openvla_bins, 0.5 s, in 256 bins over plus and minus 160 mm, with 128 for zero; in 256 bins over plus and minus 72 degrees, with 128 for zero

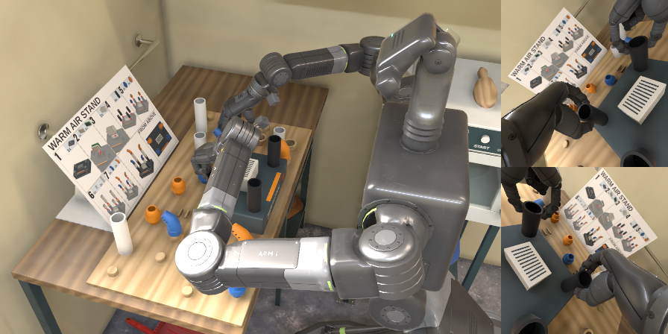R -38 -94 1408, -1 75 66, -99 6 -9, 30, tips 15 24 124, 24 69 125, 6 68 125, -11 43 56, -22 42 51. L -95 25 1267, -1 75 66, 77 43 -47, 30, tips 15 -25 124, 24 -70 125, 6 -69 125, -11 -43 56, -22 -42 51. Base. Camera 1009, 0 -76 -65

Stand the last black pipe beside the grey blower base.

128 121 123 128 128 128 108 127 115 130 129 137 129 128 137 129 128 128 129 128 128 128 127 121 122 128 128 128 106 127 140 130 129 119 129 128 119 129 128 128 129 128 128 128 128 128 128
